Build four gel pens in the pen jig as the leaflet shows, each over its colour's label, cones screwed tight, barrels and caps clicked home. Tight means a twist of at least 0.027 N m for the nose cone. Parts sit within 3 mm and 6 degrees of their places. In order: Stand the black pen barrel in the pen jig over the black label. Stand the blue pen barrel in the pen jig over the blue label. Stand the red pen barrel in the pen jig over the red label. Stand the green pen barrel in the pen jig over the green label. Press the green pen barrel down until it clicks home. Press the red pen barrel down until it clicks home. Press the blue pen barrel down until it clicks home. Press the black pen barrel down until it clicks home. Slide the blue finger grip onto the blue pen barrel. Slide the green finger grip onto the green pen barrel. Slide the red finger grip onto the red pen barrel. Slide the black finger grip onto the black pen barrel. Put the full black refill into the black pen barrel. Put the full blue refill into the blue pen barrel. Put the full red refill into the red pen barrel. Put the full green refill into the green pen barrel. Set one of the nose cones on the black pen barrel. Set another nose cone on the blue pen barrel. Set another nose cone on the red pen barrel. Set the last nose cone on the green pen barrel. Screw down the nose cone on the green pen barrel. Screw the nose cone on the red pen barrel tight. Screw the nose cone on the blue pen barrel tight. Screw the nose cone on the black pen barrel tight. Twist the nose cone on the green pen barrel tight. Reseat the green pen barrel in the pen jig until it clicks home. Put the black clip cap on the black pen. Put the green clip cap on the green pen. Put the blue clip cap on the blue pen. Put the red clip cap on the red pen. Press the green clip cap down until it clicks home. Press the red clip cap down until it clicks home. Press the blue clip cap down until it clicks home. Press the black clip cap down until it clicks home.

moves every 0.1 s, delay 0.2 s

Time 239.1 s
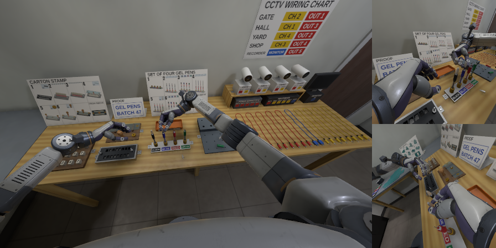C549 R470632351472543414409517538001t515535625i516559626m506544572r490540564l479539557e548597315 L426630342572568511486530406024t515473624i521434626m504434626r488433622l473431609e369599234 E493549

R500505500
hold
hold
hold
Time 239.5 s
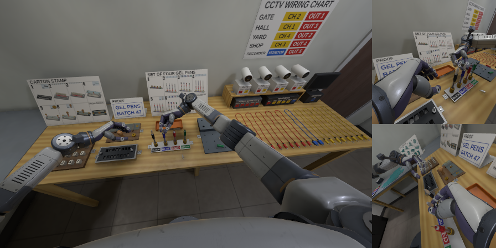C549 R470634351472543414409517538001t515535625i516558626m506544572r490540564l479539557e546597315 L426630342572568511486530406024t515473624i521434626m504434626r488433622l473431609e369599235 E493549

hold
Rt500502499i500499499
Rt500501500i500501500
Rt500498500i500502500
Rt500496500i500504500
Rt500492500i499507500m500500501r500500501l500500501
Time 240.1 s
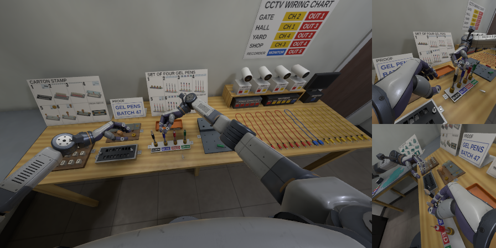C549 R470635351472543414409517538002t515534625i516559626m506544572r490540564l479539557e546597315 L426630342572568511486530406024t515473624i521434626m504434626r488433622l473431609e369599234 E493549

Rt500495500i499505500
Rm500500502r500500502l500500502
hold
hold
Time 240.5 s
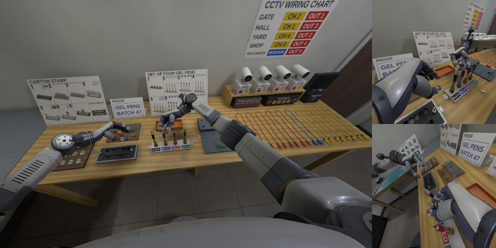C549 R470635351472543414409517538010t515529625i515565626m507544574r490540566l478539559e546597315 L426630342572568511486530406024t515473624i521434626m504434626r488433622l473431609e369599234 E493549

Rt500501500
Ri500499500
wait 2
Lt500501500i500498500m500501499
Lt500509502i499488502m500508494r500505497l500501500
Lt500523502i497474502m501521476r501519485l503513495
Lt500533499i495469498m502521461r502528464l506527480
Lt500529497i495475496m502512461r502519455l506527462
Lm501502476r501505468l501514460
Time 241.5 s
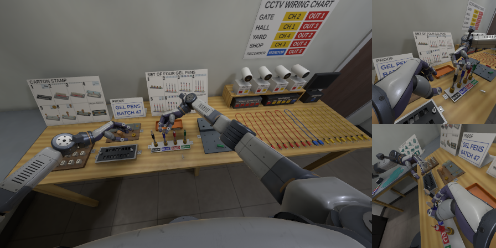C549 R470635351472543414409517538010t515529625i515565626m507544574r490540566l478539559e546597315 L426630342572568511486530406042t515489627i519413628m505451608r488448611l475441606e369599234 E493549

Lr500498483l502503476
Lm500499497r500498494l500499490
Lr500500498l500499497
Lm500500499r500500498l500499498
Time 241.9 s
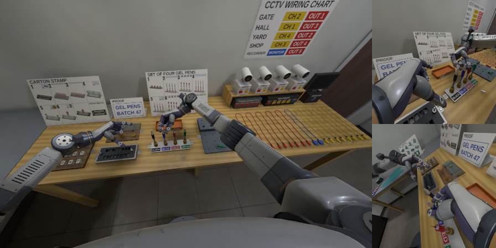C549 R470635351472543414409517538010t515529625i515565626m507544574r490540566l478539559e546597315 L426630342572568511486530406071t515511623i515395624m506457575r490460569l479462563e369599234 E493549

hold
Ll501500499
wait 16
R504489510 L516493498502504504500t500492501i500514502
R511479521501501500500 L531486495504508509500t500489501i500518502
R524478529506505500500 L539486494505512512500t500486501i500515501
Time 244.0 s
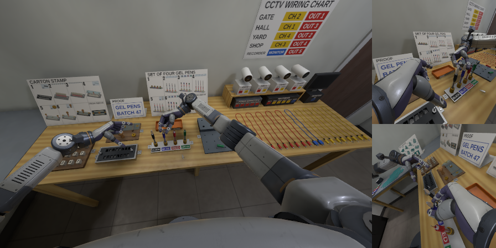C549 R470635351472543414409517538010t515529625i515565626m507544574r490540566l478539559e546596316 L426630342572568511486530406071t515511623i515395624m506457574r490460566l479461560e369598235 E493549

R536488529511510498500 L536492495505513513500t500488500i500511500
R544493524514513498500e562509496 L536496495505514513500t500488500i500511500
R544495516514513499500e565510490 L536498495504514512500t500488500i500511500
R542497506513514499500 L536498495504515512500t500488500i500512500
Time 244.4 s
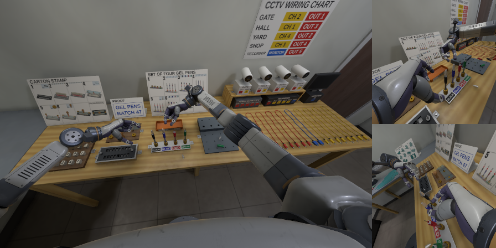C549 R479628361467550420412515546010t515529625i515565626m507544574r490540566l478539559e553593318 L439626339563577506468533411046t515496625i515415626m506457574r490460566l479461560e369597240 E493549

R538498497513514500500 L535499495503515512500t500490500i500512500
R538497490513515501500 L535499495503516512500t500491500i500506500
R537497487512515502500 L535499495502516511500t500491500i500505500
R538497485512515502500 L535498495501517511500t500498500i500506499
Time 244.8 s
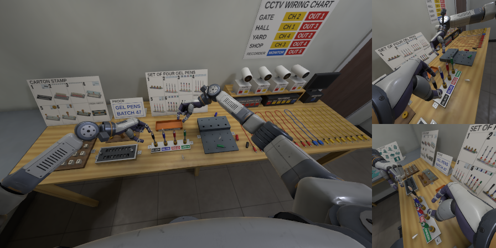C549 R497627365452566442425504566010t515529625i515565626m507544574r490540566l478539559e586600307 L455626337547588498442529424022t515481625i515431626m506457574r490460566l479461560e374599253 E493549

R537498484511515503500 L535499495500517511500t501487496i502518495m500500498r500500498l500500498
R537498484511515504500 L535500495500517510500t500495499i500505499m500499500r500500499l500500499
R537498485510515505500e545495456 L535500495500516510500t501487497i502509497m500500498r500500498l500500498
R537498485510515506500e541491456 L535500496499517510500t499503502i498490503m500500501r500500501l500500501
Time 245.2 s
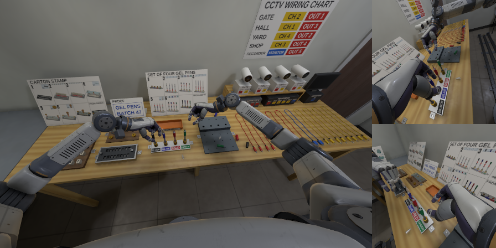C549 R512626360440572465441489580010t515529625i515565626m507544574r490540566l478539559e607601290 L468626334531594490422520440005t516470623i516444623m506457573r490460565l479461559e382601267 E493549

R535498486509514507500 L533502496498517509500
R528499489507511506500 L530507496497517509500
R521500492505508504500 L528513496497515508500i500497500
R510501496503504502500 L526527497498510505500
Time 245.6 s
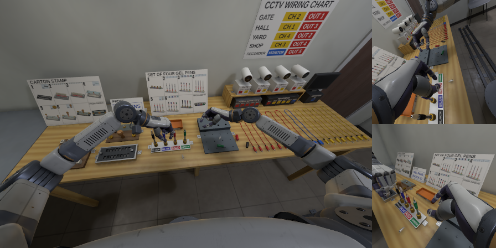C549 R525625356431571486458475587010t515529625i515565626m507544574r490540566l478539559e619599277 L480626332517597484410509458007t515469624i515438625m506456574r490460566l478461559e390600278 E493549

R503501499501502501500 L524541497
R499500500 L520550497499501501500e516518498
L515550497
L510540498
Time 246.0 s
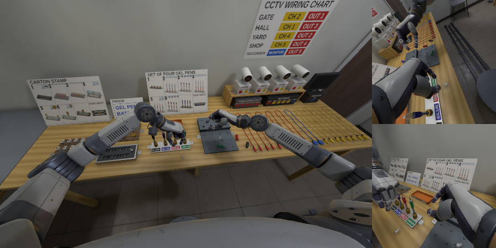C549 R530625354427568496466469589010t515529625i515565626m507544574r490540566l478539559e624597270 L490636331507598479404501472011t515472625i515435625m506456574r490460566l478461559e401603285 E493549

L507528498
L503515499501500500500
hold
hold
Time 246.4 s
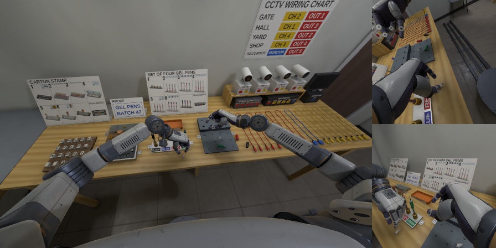C549 R530625354427568495466470589010t515529625i515565626m507544574r490540566l478539559e624597270 L495654330506597478404500472011t515472625i515435625m506456574r490460566l478461559e406609284 E493549

hold
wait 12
L500510501
L500519501
L500524500
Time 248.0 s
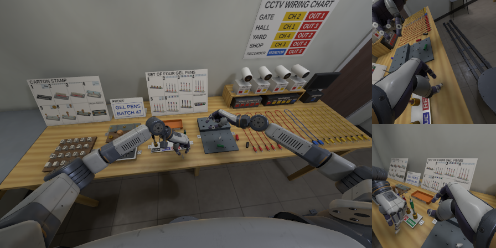C549 R530625354427568495466470589010t515529625i515565626m507544574r490540566l478539559e624597270 L496654330506598479404500472011t515472625i515435625m506456574r490460566l478461559e406610283 E493549

L500520500
L500517499
L500512500
L500506500
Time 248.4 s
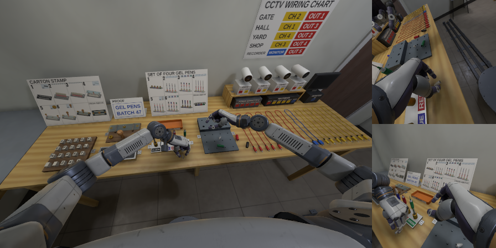C549 R530625354427568495466470589010t515529625i515565626m507544574r490540566l478539559e624597270 L496663330506597479404500472011t515472625i515435625m506456574r490460566l478461559e408613281 E493549

hold
hold
Lt500494500i500505500
hold
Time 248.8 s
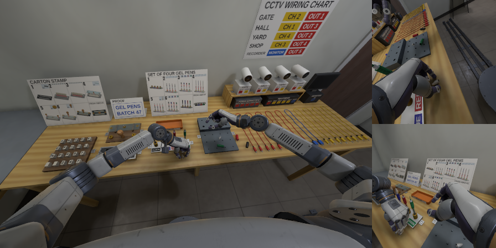C549 R530625354427568495466470589010t515529625i515565626m507544574r490540566l478539559e624597270 L496665330506598479404500472011t515472625i515435625m506456574r490460566l478461559e409613282 E493549

Lt500493500i500505500
Lt500492499i501505500
Lt500491499i501505500
Lt500491499i501505500
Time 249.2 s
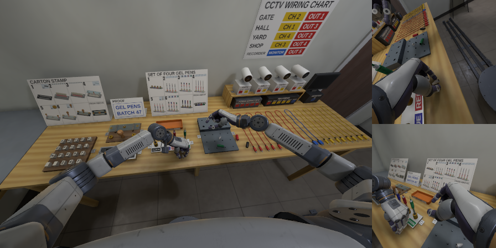C549 R530625354427568495466470589010t515529625i515565626m507544574r490540566l478539559e624597270 L496664330506598479404500472007t515470626i516440626m506456574r490460566l478461559e409613282 E493549

Lt499497499i500503500
Lt500495498i500502499m500500499r500500499l501500499
Lm500500498r500500498
hold
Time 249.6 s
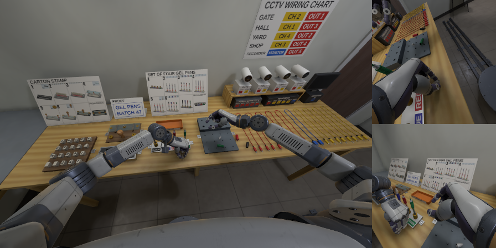C549 R530625354427568495466470589010t515529625i515565626m507544574r490540566l478539559e624597270 L496665330506598479404500472002t516467625i516444626m506456574r490460566l479461559e409613282 E493549

Ll500500499
hold
hold
L500487501
L499473502503500500500
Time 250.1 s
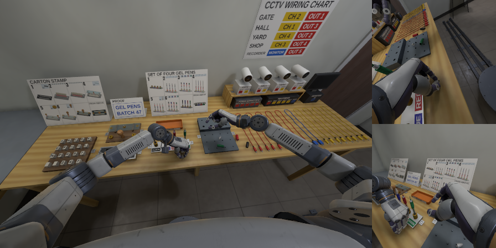C549 R530625354427568495466470589010t515529625i515565626m507544574r490540566l478539559e624597270 L496665330506598479404500472002t516467625i516443626m506456572r490460564l479461558e409613282 E493549

L498466504510500502500
L497472503515500505500
L496475505518500506500
L496477506519500506500
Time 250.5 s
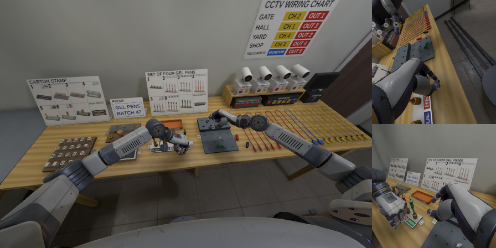C549 R530625354427568495466470589010t515529625i515565626m507544574r490540566l478539559e624597270 L495655331504599487404500472001t516466625i516443626m506456572r490460564l479461558e406610282 E493549

L496477507519500505500
L496477507519500505500
L496477507519500506500
L496478506519500506500
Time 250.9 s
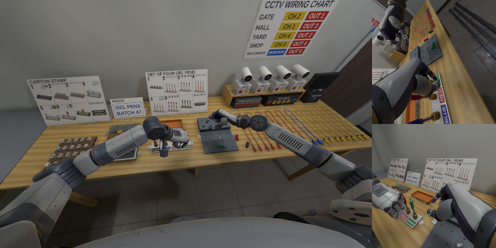C549 R530625354427568495466470589010t515529625i515565626m507544574r490540566l478539559e624597270 L493644335495598517404500472001t516466625i516443626m506456572r490460564l479461558e400606282 E493549

L496478506519500506500
L496479507519500506500
L496480508520500506500
L495483508520500506500
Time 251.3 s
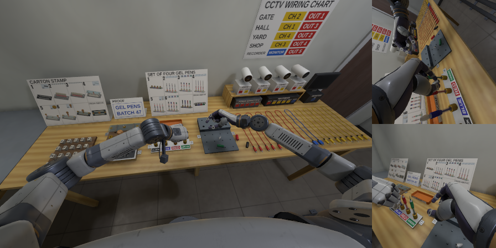C549 R530625354427568495466470589010t515529625i515565626m507544574r490540566l478539559e624597270 L491635339487589543404500472001t516466625i516443626m506456572r490460564l479461558e399605282 E493549

L496489506519500506500
L497495504519500506500
L498499502519500506500e499509491
L498500502520500506500
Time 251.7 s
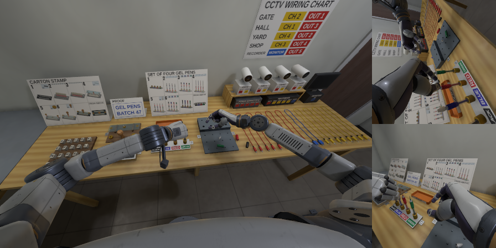C549 R530625354427568495466470589010t515529625i515565626m507544574r490540566l478539559e624597270 L489629342480573566404500472001t516466625i516443626m506456572r490460564l479461558e398606280 E493549

L498499503520500506500
L498500504519500506500
L497500504519500506500
L497500504520500506500
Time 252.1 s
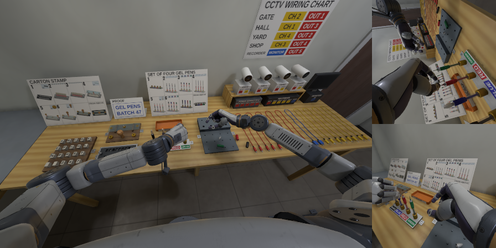C549 R530625354427568495466470589010t515529625i515565626m507544574r490540566l478539559e624597270 L488628344475550583404499472001t516466625i516443626m506456572r490460564l479461558e398611276 E493549

L497501505520500506500
L497500505520500505500e502510487
L498500505519500505500e502509489
L497500505519500505500e502509489
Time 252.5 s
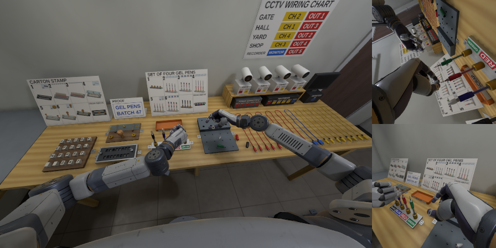C549 R530625354427568495466470589010t515529625i515565626m507544574r490540566l478539559e624597270 L487627346472528592404500471001t516466625i516443626m506456572r490460564l479461558e398615271 E493549

L498501505515500505500
L498501503511500504500
L499500502506500502500
L500500500
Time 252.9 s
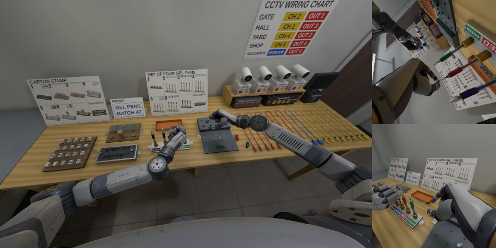C549 R530625354427568495466470589010t515529625i515565626m507544574r490540566l478539559e624597270 L486626348471504596404500471001t516466625i516443626m506456572r490460564l479461558e399618267 E493549

L500500500501500500500
hold
hold
hold
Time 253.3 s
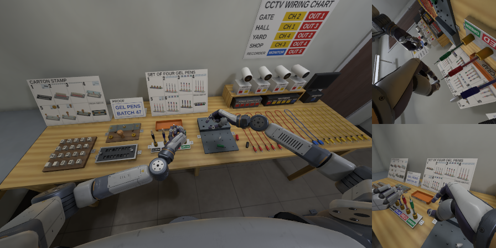C549 R530625354427568495466470589010t515529625i515565626m507544574r490540566l478539559e624597270 L485626348471499596404500471001t516466625i516443626m506456572r490460564l479461558e399619266 E493549

hold
L499501499498500500500
L499503499496500500500
L499507499496500500500
L500512500
L500515500
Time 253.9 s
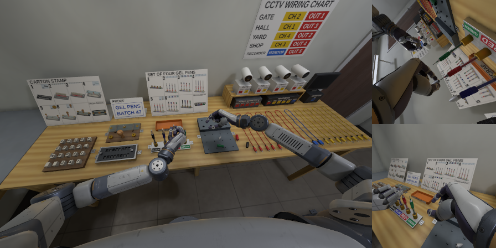C549 R530625354427568495466470589010t515529625i515565626m507544574r490540566l478539559e624597270 L485627348471502596404499471001t516466625i516443626m506456572r490460564l479461558e399619266 E493549

L500514500
L500511500
L500508499
L500505500
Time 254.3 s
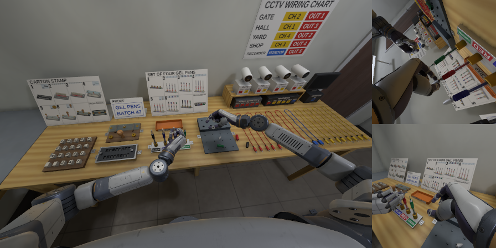C549 R530625354427568495466470589010t515529625i515565626m507544574r490540566l478539559e624597270 L485632348471503596404499471001t516466625i516443626m506456572r490460564l479461558e400620265 E493549

hold
hold
hold
hold
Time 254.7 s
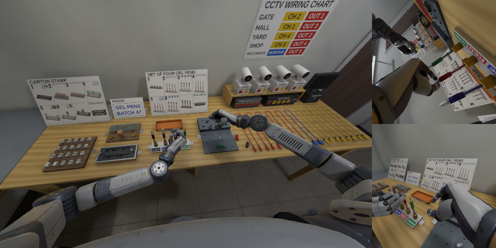C549 R530625354427568495466470589010t515529625i515565626m507544574r490540566l478539559e624597270 L485634348471503596404499471001t515465624i516443626m506456572r490460564l479461558e400621264 E493549

L500497500
L500494500
L500494500
hold
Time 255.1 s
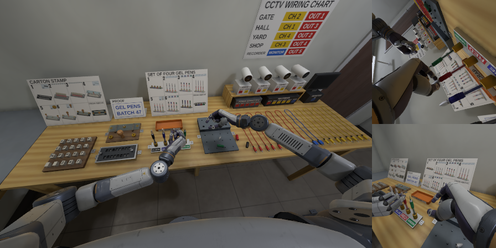C549 R530625354427568495466470589010t515529625i515565626m507544574r490540566l478539559e624597270 L485634348471504596404499471001t516465624i516443626m506456572r490460564l479461558e400621264 E493549

hold
hold
hold
L500498500501500501500
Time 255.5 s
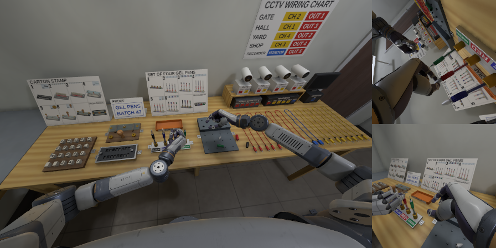C549 R530625354427568495466470589010t515529625i515565626m507544574r490540566l478539559e624597270 L485632348471503596404499471000t516465624i516443626m506456572r490460564l479461558e400620265 E493549

L500496500502500502500
L500496500501500502500
L500499500t499499500i500503499m500500499r500500499
L500501500
L500503500
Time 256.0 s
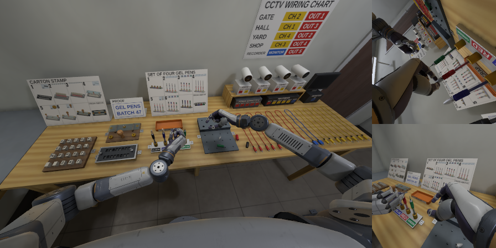C549 R530625354427568495466470589010t515529625i515565626m507544574r490540566l478539559e624597270 L485631348471502596404497471000t516463624i516444625m506456572r490460564l479461558e400620265 E493549

L500504500
L500504500
hold
Li500501500
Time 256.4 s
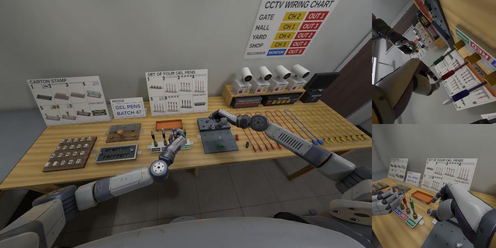C549 R530625354427568495466470589010t515529625i515565626m507544574r490540566l478539559e624597270 L485632348471501596404497471000t514464624i516444625m506456571r490460563l479461558e400620265 E493549

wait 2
Li500502499
L500501501
hold
Lt502498500
hold
L499499501i500501500
L499497501
L499496501
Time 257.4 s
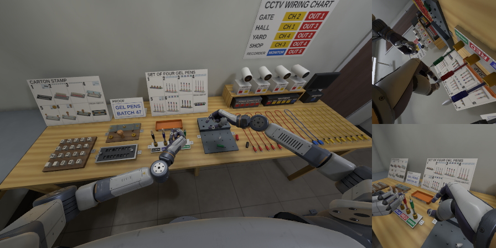C549 R530625354427568495466470589010t515529625i515565626m507544574r490540566l478539559e624597270 L485633348471502596404497471000t514464625i516444625m506456571r490460563l479461558e400621265 E493549

hold
hold
hold
hold
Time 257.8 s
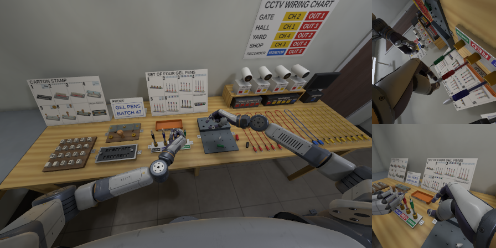C549 R530625354427568495466470589010t515529625i515565626m507544574r490540566l478539559e624597270 L485632348471502596404497471000t516463625i516444625m506456571r490460563l479461558e400620265 E493549

hold
L501499500501500502500
L502499499501500504500
Lt499500499i500502499
Lt499498499
L500502500
